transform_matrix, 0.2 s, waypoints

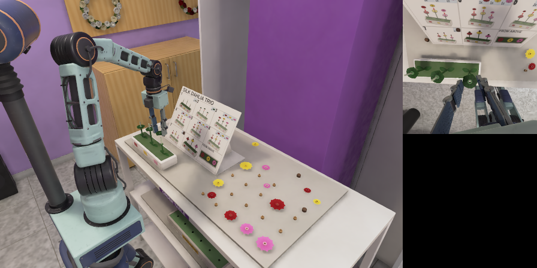R 395 219 200, 0 0 -100, 26 -97 0, 39. Base. Camera -136 -698 819, 55 65 -53, 75 -66 -4
matrix: 0.965 0.262 0.000 0.395 0.262 -0.965 0.002 0.219 0.000 -0.002 -1.000 0.200; gripper: 0.039
base: 0.000 0.000 0.000

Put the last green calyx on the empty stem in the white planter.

matrix: 0.965 0.263 0.000 0.395 0.263 -0.965 0.001 0.220 0.000 -0.001 -1.000 0.191; gripper: 0.036
